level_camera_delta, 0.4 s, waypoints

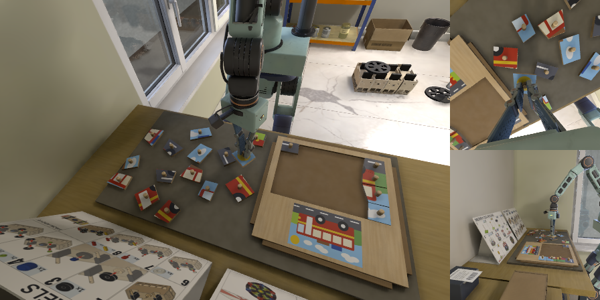R 21 484 378, 0 100 0, -79 0 62, 11. Base. Camera 576, -6 78 62, 100 7 0

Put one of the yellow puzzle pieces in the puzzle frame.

R570502442500456500489
